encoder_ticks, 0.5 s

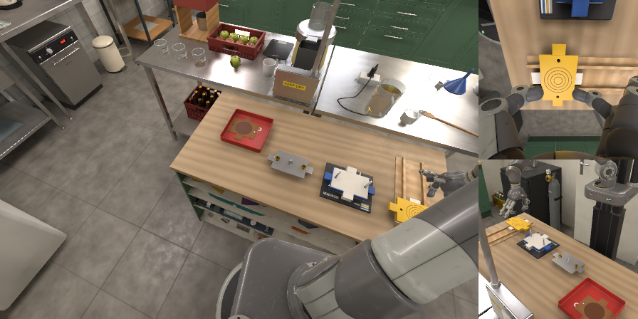R joints 45 40 0 97 -12 50 -50, 470 -411 998, 1 0 -100, 99 -16 1, 49, tips 0 -38 159, 30 125 157, 0 35 161, -30 123 159. Torso joints 873. Base. Camera 7 175 1730, 53 14 -83, 26 -97 0
2559,2498,2044,3149,1909,2616,1483,49,0,-38,159,30,125,157,0,35,161,-30,123,159,873,0,0,2048

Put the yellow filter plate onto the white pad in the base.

2630,2608,2089,3071,1882,2581,1304,50,0,-39,159,30,124,157,0,35,160,-30,125,156,873,0,0,2048
